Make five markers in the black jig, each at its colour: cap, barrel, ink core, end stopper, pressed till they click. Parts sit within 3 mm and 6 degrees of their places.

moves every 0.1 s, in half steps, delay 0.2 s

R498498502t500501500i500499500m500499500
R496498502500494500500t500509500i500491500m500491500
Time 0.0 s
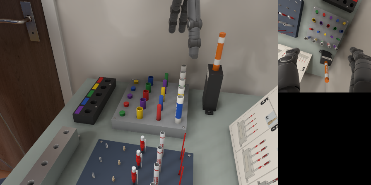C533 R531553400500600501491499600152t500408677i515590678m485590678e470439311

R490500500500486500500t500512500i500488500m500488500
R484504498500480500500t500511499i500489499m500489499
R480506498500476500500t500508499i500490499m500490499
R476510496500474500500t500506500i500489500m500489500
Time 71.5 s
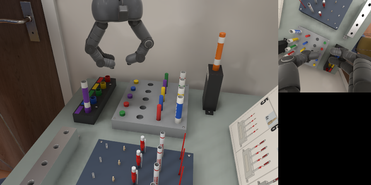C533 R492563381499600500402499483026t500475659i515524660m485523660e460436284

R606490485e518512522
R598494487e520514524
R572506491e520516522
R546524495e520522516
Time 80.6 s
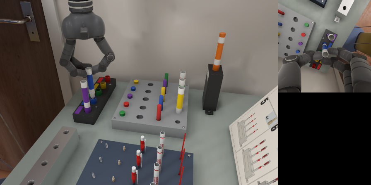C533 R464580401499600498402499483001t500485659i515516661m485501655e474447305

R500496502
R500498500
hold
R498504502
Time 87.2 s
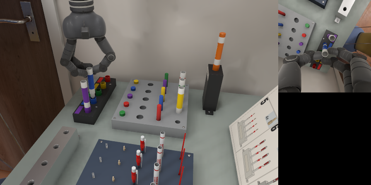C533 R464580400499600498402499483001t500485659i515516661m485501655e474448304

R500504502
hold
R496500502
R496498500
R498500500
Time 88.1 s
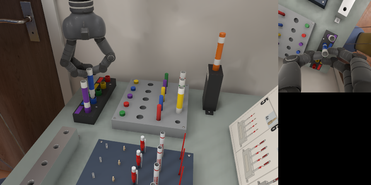C533 R464580400499600498402499483001t500485659i515516661m485501655e474448304

R494502504
R496500502
hold
R500502500i500483490
R498504500
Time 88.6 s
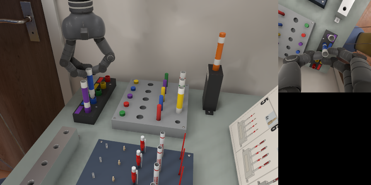C533 R464580400499600498402499483001t500485659i515516661m485501655e475449304

hold
R496504502
R494500504
R496500504
R498502502
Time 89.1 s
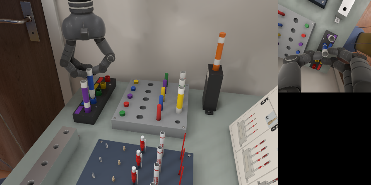C533 R464580400499600498402499483001t500485659i515516661m485501655e475449304

R498504500
hold
R498506502
R496504504
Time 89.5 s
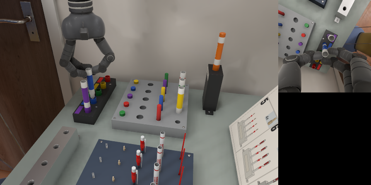C533 R464580400499600498402499483001t500485659i515516661m485501655e475449304

R494500504
R496498502
R498502500
R498504500500500498500
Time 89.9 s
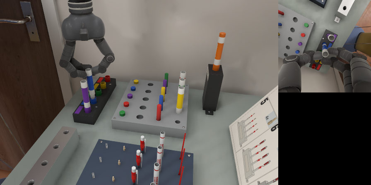C533 R463581400499600498402499483001t500485659i515516661m485501655e475449304

R498504502
R498504502502498498500
R498504502502498498500
hold
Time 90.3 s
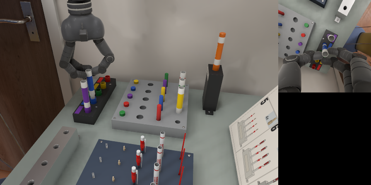C533 R464581400500600498402500483001t500485659i515516661m485501655e475449304

R496502502
R496504502
R498504502
R498506502
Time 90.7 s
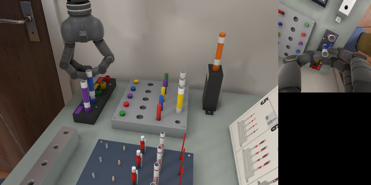C533 R464582400501600499402501482001t500485659i515516661m485501655e475450304

R498506500500500498500
hold
hold
R498504502
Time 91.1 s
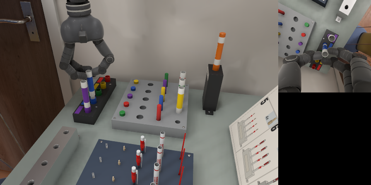C533 R464582400502600499402502482001t500485659i515516661m485501655e475450304

R498498502
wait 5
R498498504
R500498506
hold
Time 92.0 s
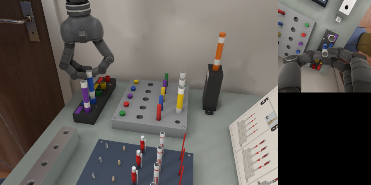C533 R464582400502600499402502482001t500485659i515516661m485501655e475450304

R498500504
hold
hold
hold
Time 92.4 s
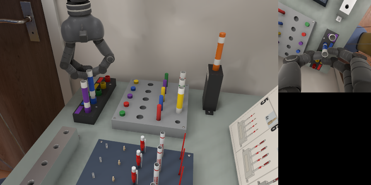C533 R464582401502600499402502482001t500485659i515516661m485501655e475450305

R498498502t500505497i500491495
Rt500500501i500499500
R498496502t500498500i500501500m500502500
R498492502t500497500i500503500m500503500
R496476500t500496499i500504499m500505500
R492458498t500493500i500508499m500513502
R484460494t500493499m500518503
R476474490500500502500i500503500m500515504
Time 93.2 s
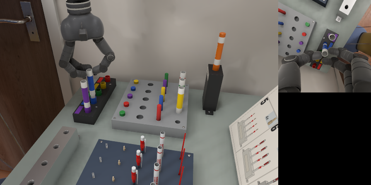C533 R464580401502600499402502482007t500481659i515519661m485503655e475449304

R476490488m500510503
R478502490500502502500i500499500
R486512494e502506494
R494516500
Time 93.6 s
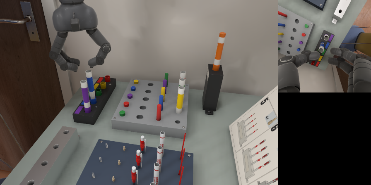C533 R460574398502600499402501482025t500475658i515524660m485521659e472445300

R498516502
R500516502t500501500
R500518502502500502500
R500522502t500498504
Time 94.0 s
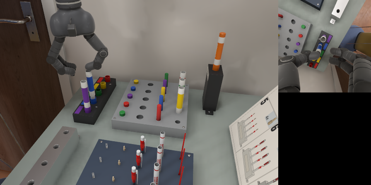C533 R458577398501600499402501483025t500476657i515524660m485523660e473446300

R500526500
R500528500t500495507
R498524502t500494507
hold
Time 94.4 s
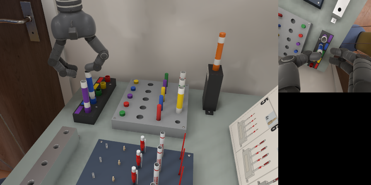C533 R459579398502600501402502483022t500478655i515524660m485523660e474449300

Rt500493508
Rt500492508
R496512500t500492509
R496494500t500491509
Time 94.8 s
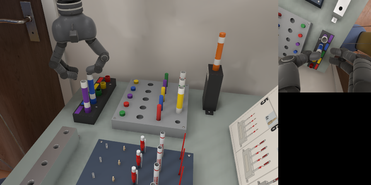C533 R459580398502600501402502483023t500478656i515524660m485523660e474449300

R498476500t500491509
R510468500t500492507
R528464502t500497502e486482486
R558462503t500504496e486484484
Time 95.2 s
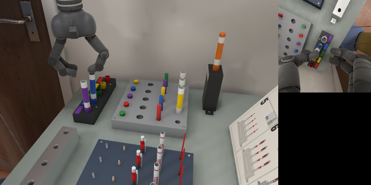C533 R459577398501600501402501483030t500470664i515524660m485523660e473448299

R582464503t500506494e490490486
R600468501e494498488
R608470501e498498496
R608470503e500498504
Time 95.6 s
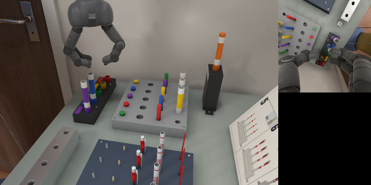C533 R473570398500600500402500483027t500474660i515524660m485523660e470445296

R608470503e502498512
R608472501e504498518
R608472503e506500524
R608474503e508502530
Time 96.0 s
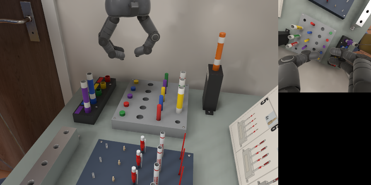C533 R497564398499600500402499483026t500475659i515524660m485523660e470444297

R608476503e510504536
R602482501e512504538
R588488503
R560508503
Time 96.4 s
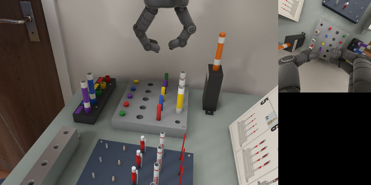C533 R520559398499600500402499483026t500475659i515524660m485523660e471443303

R532528502
R510560502
R500586502
R496596502e530556506
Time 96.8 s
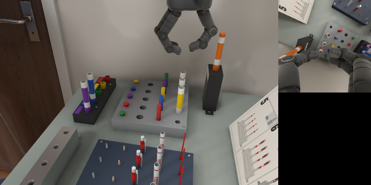C533 R532563398500600500402500483026t500475659i515524660m485523660e474446308

R498590502
R498566502
R496542502
R496520502
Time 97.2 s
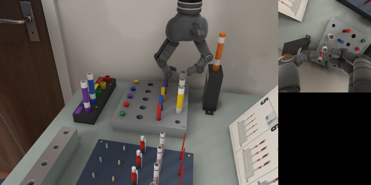C533 R532583398500600500402500483026t500475659i515524660m485523660e479456309

hold
hold
hold
hold
Rt500504500i500495500m500496501
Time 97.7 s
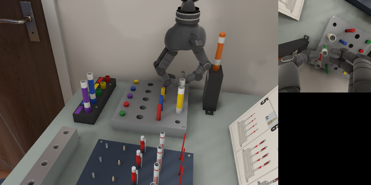C533 R532587398500600500402500483026t500475659i515524660m485523660e481460309

R500498500
Rt500504500i500495500m500495500
Rt500504500i500495500m500494500
Ri500495500m500495500
Rt500504500i500495500m500495500
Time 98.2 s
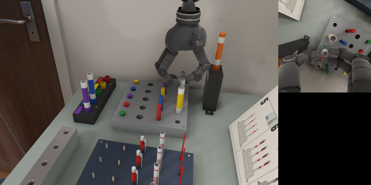C533 R532587398500600500402500483017t500479659i515519660m485518660e481460308

Rt500504500i500495500m500494500
Rt500499499i500500499
Rm500494500
Rt500503498i500497499m500499499
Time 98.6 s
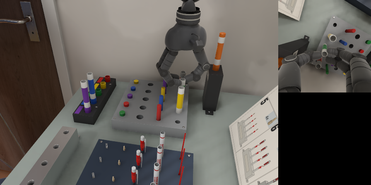C533 R532587398500600500402500483009t500482660i515515661m485512661e481460308

Rt500509496i500493498m500496497
Rt500513494i500490496m500494495
R496486502i500488494
R498468502t500512493i500486493m500495497
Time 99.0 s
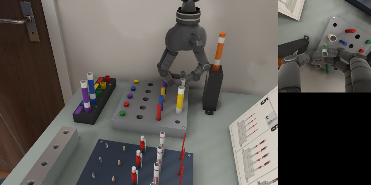C533 R532587398500600500402500483005t500483658i515515661m485507659e481460308

R498446502t500511494i500485493m500497499
R496428502e484462504
R490424504
R480428508
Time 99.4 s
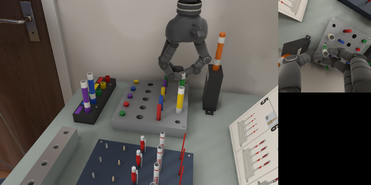C533 R532579398500600500402501483001t500485659i515516662m485501655e480457308

R466444510
R452458509
R436472513
R420482519e490484494
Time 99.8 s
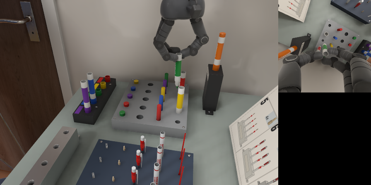C533 R527566399501600501402501483001t500485659i515516662m485501655e475449307

R406490523e490486496
R394496525i500484491e494492496
R388498525e496496496
R386498527e498496502
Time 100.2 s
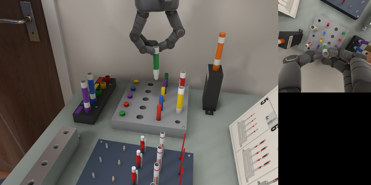C533 R510563403501600500402501483001t500485659i515516662m485501655e472444305

R386498527e498498506
R388500527e500498512
R396506525e504500516
R408514521
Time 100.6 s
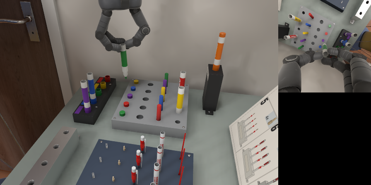C533 R486563408501600500402501483001t500485659i515516662m485501655e471442305

R428524517
R450534511
R470538508
R484538506
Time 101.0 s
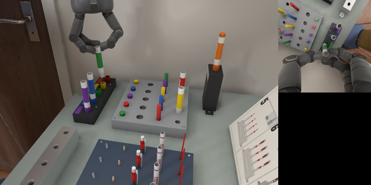C533 R469567411501600500402501483001t500485659i515516662m485501655e472442309

R494528504
R496512502
R498502502
hold
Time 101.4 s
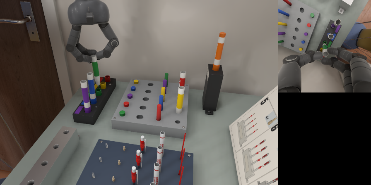C533 R466574412500600500402500483001t500485659i515516662m485501655e475447311

hold
Rt500510495i500483490
hold
hold
R498502500498500502500
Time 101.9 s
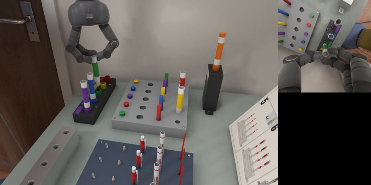C533 R466574412500600500402500483001t500485659i515516662m485501655e476448311

R498506498
R498512500498500502500e502504504
R498514500e504508502
R498512502e506510502
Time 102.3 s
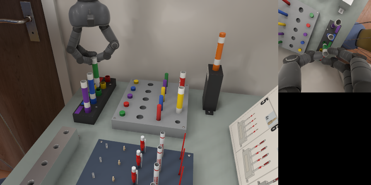C533 R466576411499600500402499483001t500485659i515516662m485501655e476448312

R498508500
R498506502
R498506502
R498508502
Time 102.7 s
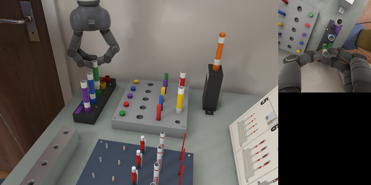C533 R466578411499600499402498483001t500485659i515516662m485501655e477449313

R500510502498500502500
R500512502
R500510504
R498504502500500502500
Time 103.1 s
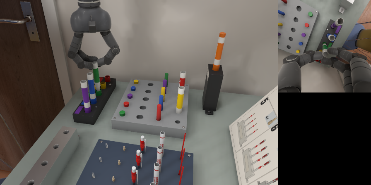C533 R467580411498600498402498483001t500485659i515516662m485501655e477450313

R498502502
hold
hold
R496500502t500507496i500486492
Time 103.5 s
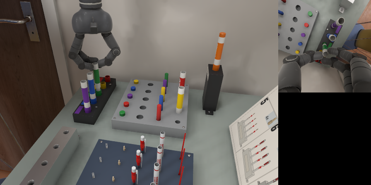C533 R467580412497600498402497483001t500485659i515516662m485501655e478451313

Rt500502499i500495498
R498498502t500499500i500501500m500501500
R498494502500500498500t500498500i500502500m500502500
R496480502t500497500i500504500m500504500
R492468500t500496500i500504500m500505501
R482468496t500490500i500509499m500517503
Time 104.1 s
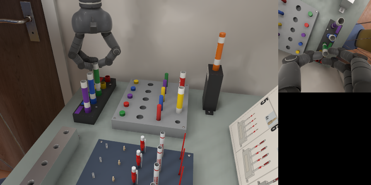C533 R467580411497600498402497483005t500483659i515518662m485502655e478451313

R474478490500500498500t500493500i500505499m500517504
R472492488i500502499m500514503
R476502492i500499499m500507502
R484510496502500500500e500506494
